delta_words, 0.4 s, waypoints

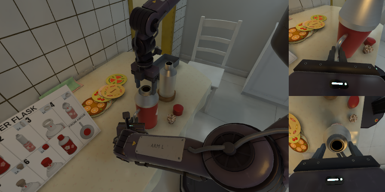R -11 434 497, 0 100 0, 81 0 -58, 76. L -70 562 419, 5 47 88, 100 0 -6, 11. Base. Camera 689, -3 70 72, 100 4 0

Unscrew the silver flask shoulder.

R right 1 tipaway 0 close 40 L right 0 tipaway 0 close 11 B500500500
